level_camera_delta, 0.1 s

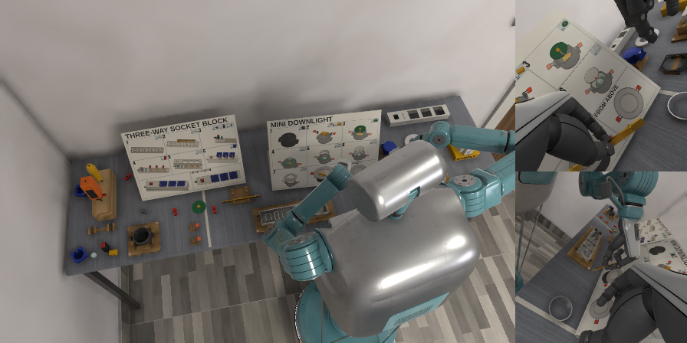R 441 1345 765, -1 100 0, -100 -1 -1, 25, tips 15 19 124, 15 75 126, 6 44 74. L 255 1393 753, 1 100 0, -24 0 -97, 0, tips 15 -42 124, 17 -54 125, 6 -45 63. Base. Camera 1498, -4 87 49, 100 4 0

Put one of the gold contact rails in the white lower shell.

R500500500500500500501t500500501i500500500m500500500 L500500500t501489496i501511496 B499499510
